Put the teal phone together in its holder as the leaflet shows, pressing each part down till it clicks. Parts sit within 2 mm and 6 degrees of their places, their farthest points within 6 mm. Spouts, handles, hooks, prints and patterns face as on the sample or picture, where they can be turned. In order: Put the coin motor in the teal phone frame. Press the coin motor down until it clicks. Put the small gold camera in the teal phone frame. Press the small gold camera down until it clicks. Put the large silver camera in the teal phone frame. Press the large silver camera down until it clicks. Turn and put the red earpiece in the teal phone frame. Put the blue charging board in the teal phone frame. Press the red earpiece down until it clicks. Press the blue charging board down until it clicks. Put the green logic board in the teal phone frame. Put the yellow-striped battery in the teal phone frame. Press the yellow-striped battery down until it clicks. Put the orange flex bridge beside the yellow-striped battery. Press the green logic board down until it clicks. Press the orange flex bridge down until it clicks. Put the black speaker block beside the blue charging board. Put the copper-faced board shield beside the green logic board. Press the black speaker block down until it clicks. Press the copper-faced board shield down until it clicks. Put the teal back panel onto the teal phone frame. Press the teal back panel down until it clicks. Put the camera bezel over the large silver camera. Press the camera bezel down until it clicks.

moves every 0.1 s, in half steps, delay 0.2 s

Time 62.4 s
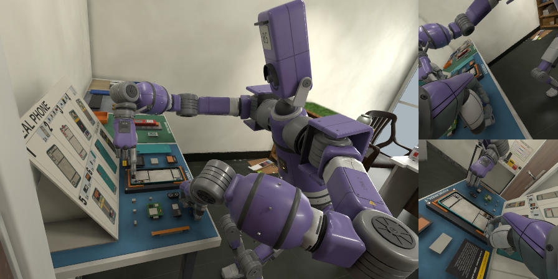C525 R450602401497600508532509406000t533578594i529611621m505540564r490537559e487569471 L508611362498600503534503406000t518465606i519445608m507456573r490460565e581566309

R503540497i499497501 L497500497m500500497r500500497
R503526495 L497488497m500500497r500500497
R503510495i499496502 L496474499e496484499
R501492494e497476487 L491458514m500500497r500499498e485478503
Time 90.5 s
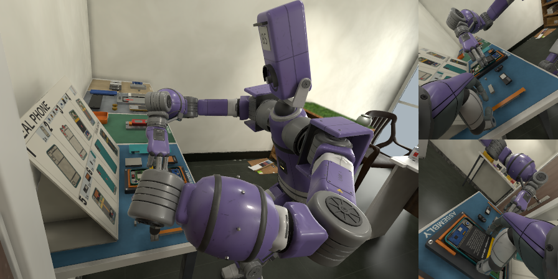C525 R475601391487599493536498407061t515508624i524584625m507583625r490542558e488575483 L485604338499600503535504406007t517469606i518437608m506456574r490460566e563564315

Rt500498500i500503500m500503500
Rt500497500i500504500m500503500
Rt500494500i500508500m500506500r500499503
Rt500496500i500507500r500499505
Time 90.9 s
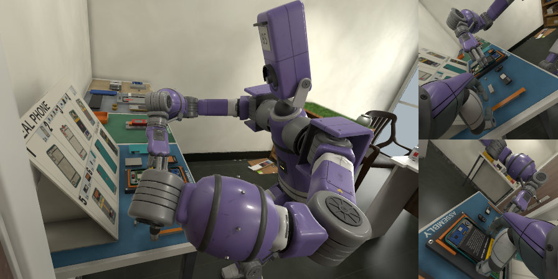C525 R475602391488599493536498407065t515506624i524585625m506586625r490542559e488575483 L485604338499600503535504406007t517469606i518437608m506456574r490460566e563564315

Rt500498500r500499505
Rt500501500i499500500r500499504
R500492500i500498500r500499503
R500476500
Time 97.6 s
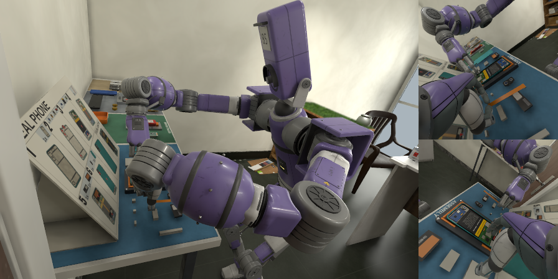C525 R461596401494599514534516407076t515503624i524593625m506595626r490540566e486565476 L478602358499600502534502406000t518466607i519445609m506456569r490459561e555562320

R536500572 L466502599e453498542
R531500561 L472506586e457502541
R521502542 L480512557e473504529
R512500526 L489518528
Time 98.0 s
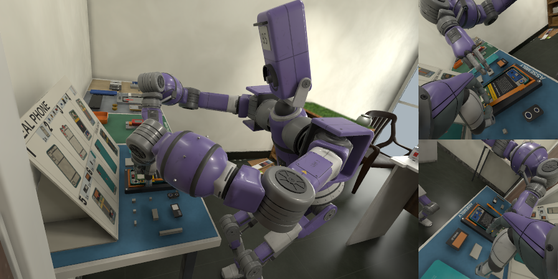C525 R468594416493599514534516407074t515503624i524591625m506591625r490540566e489567493 L470602380499600502534502406000t518466607i519445609m506456569r490459561e544562329

R506500510 L496512507
hold
L500500500
hold
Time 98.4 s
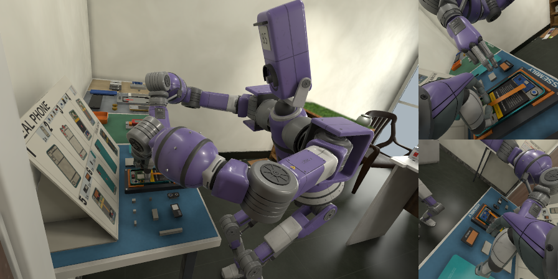C525 R472594422494599514534516407074t515503624i524591625m506591625r490540566e491568500 L468605388499600502534502406000t518466607i519445609m506456569r490459561e540563333

hold
L498504500502492500500
L498508501502486500500
L500510502500488500500
L500510502i500502499
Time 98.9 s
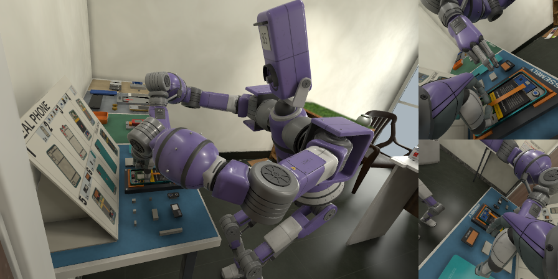C525 R472594422494599515534516407074t515503624i524591625m506591625r490540566e491568499 L468605388499600503538503407000t518466607i519445609m506456569r490459561e540563332

Lt500499500i500501500
Lt500501500i500499500
Lt500502500i500498500
Lt500503500i500497500
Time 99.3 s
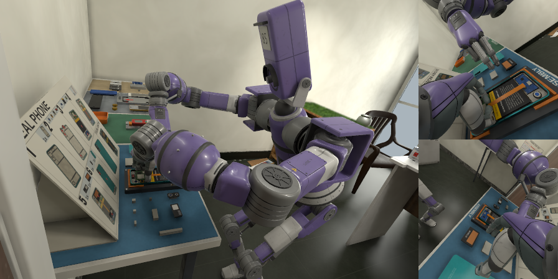C525 R472594422494599515534516407074t515503624i524591625m506591625r490540566e491568499 L467607388499600503541503409000t518466607i519445609m506456569r490459561e541563332

Lt500506500i499492499m500500502r500500502
Li499492499m500500504r500501503
Lt500502499m500500504r500501504
Li499498500m500500503
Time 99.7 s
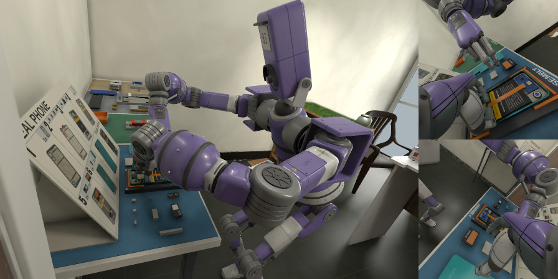C525 R472594422494599515534516407074t515503624i524591625m506591625r490540566e491568499 L467607388498600503541503409007t518470607i519439608m506456570r490459562e541563332

Lt500499500m500500502r500500502
L500498498
L503486497
R500500498 L509476490t500503500i500497500
R503500486 L528478470t499509501i499492500
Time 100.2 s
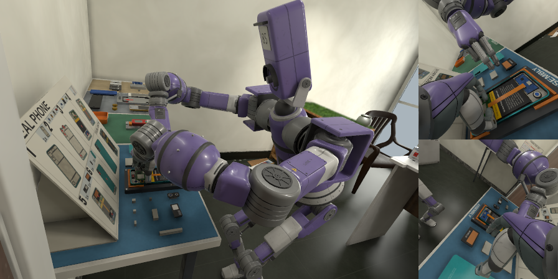C525 R472594422494599515534516407074t515503624i524591625m506591625r490540566e491568499 L467607388499600503541503409010t518471606i517435608m506457574r490460566e541563331

R505502468 L549490448t497513502i498487500
R508502447 L565498431t498512502i498488501e565496443
R510502430e486494445 L569500424498500500500i499493501
R511502429e487492441 L572500422t500503500
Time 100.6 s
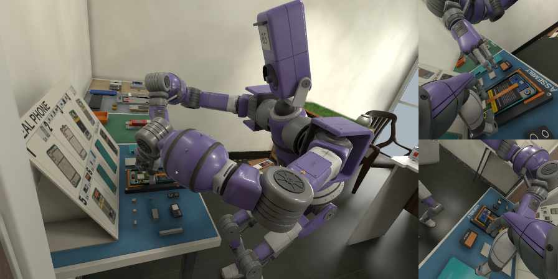C525 R472594419494599515534516407074t515503624i524591625m506591625r490540566e490568497 L473603383498600503541503409021t517478607i517428608m506457574r490460566e547562326

R510502439e491494449 L568500428
R508502457 L563502435
R504500472 L552500444
L535500463499500498500
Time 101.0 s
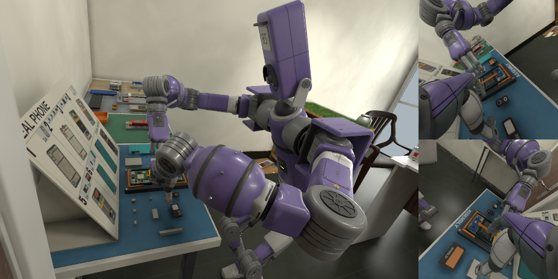C525 R474595406494599515534516407074t515503624i524591625m506591625r490540566e487567486 L487603367498600502541503409031t516485608i516421609m506457574r490460566e563562315

L522500478
R500500500 L509500490
hold
hold
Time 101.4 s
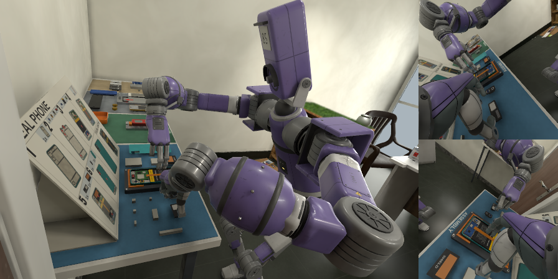C525 R475595402494599515534516407074t515503624i524591625m506591625r490540566e487567483 L495603358499600501541502409031t516485608i516421609m506457574r490460566e572562311

hold
hold
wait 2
R500512500
R502522500 L500502500
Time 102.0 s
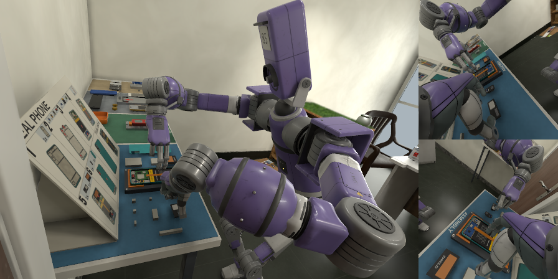C525 R475595402494599515534516407074t515503624i524591625m506591625r490540566e487567483 L496603358499600501541502409031t516485608i516421609m506457574r490460566e572562311

R502524500 L500516500
R500518500 L500528502
R500516500500500498500 L500530502
R500514500 L500524500t500498498i500502498
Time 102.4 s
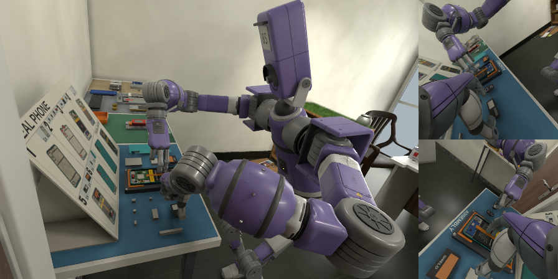C525 R475599402494599515534516407074t515503624i524591625m506591625r490540566e487568483 L496605358499600501541502409031t516485608i516421609m506457574r490460566e572563311

R500516500 L500514500t501495498i501505498
R500522502 L500506500
R498528501m500501501 Lt501495499i501505500
R498532501m500502501 Lt500496500i500505501
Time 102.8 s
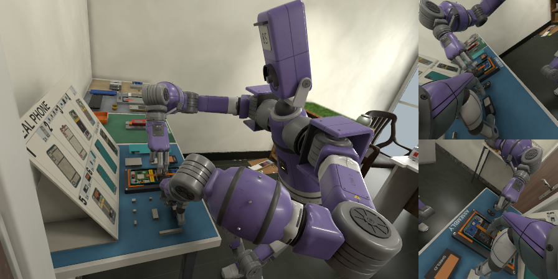C525 R475600402495599513534514407072t515503624i524590625m506590624r490540566e487570483 L496609358499600501541502409027t516482607i516424607m506457574r490460566e573565311

R497534503 Lt499500500i500501500
R497536503i500503500m500504501 Lt499497499i500504498m500500498r500500498
Lt500497499m500500497r500500497
Ri499504501m500505502 L499500498t501495499i501504499m500500497
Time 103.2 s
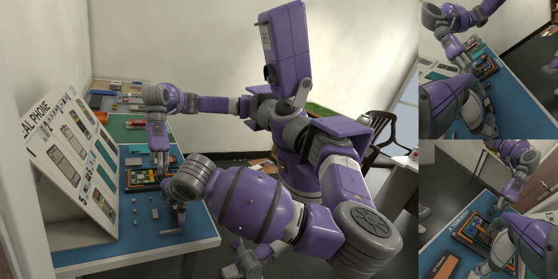C525 R475601401496599511535511407071t515503624i524589625m506588625r490540566e488571484 L496609358499600501541502409025t516481607i516426608m506457574r490460566e573565311

R499524504i499505501m500506502 L497490497m500500497r500500497
R499514504 L495478503m500500497r500500497
R497504503i500505500m500507501 L493470521500502500500m500500497
R500494502i500505500 L491468545t500496499m500500497r500500497
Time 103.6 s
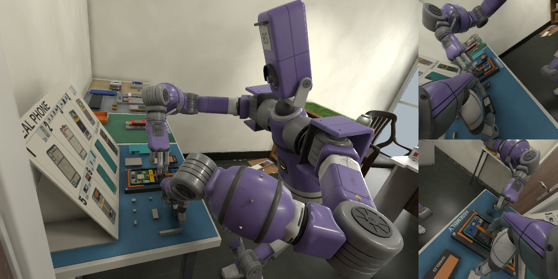C525 R475601402496599511535511407071t515503624i524589626m506589625r490540566e488571484 L496607358499600501541501409025t517481607i517425608m506456570r490460562e573565311

R499476504 L488480577500504500500e459486515
R504462511i500499500e497472503 L485494599500506498500m500500497r500499498e446490522
R508468543i500497500m500498500 L483502609502506500500e440494529
R516482580m500496499 L483504609502506500500e436496534
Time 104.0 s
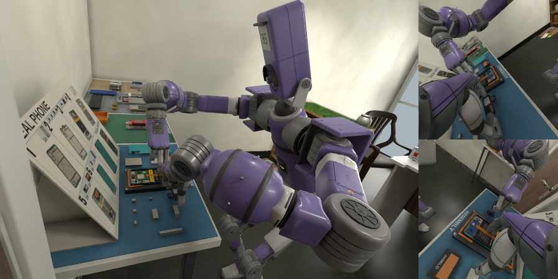C525 R475597402495599514535515407077t515503624i524595626m506595626r490540566e487569483 L494603370499600501539501408025t517481607i517425608m506456567r490460559e568562313

R519494603 L484504603m500499499r499499499
R521498610 L485504589500504500500
R521500602i500499500 L489502563
R519500587 L494502536
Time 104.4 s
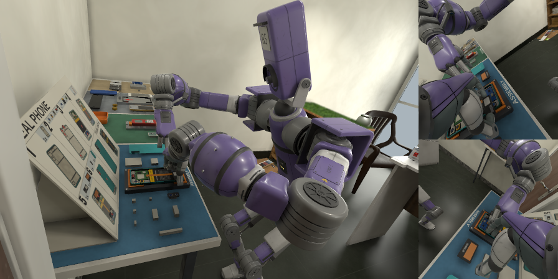C525 R478594419495599515534515407074t515503624i524592626m506592625r490540566e489567496 L491603391500600502536502407025t517481607i517425608m506456565r490458558e555561319

R512502562 L498502516500502500500
R506500536
R503500515
R501500504
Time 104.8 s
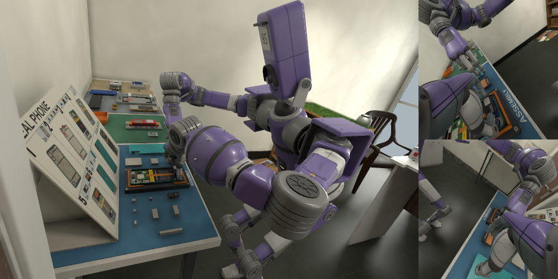C525 R482594435495599514534515407073t515503624i524591626m506591625r490540566e496568512 L490604398500600501534501406025t517481607i517425608m506455564r489458557e549561324

hold
hold
R496500518 L500506500
R493500537 L500512498
R489500565e533488553 L500514498
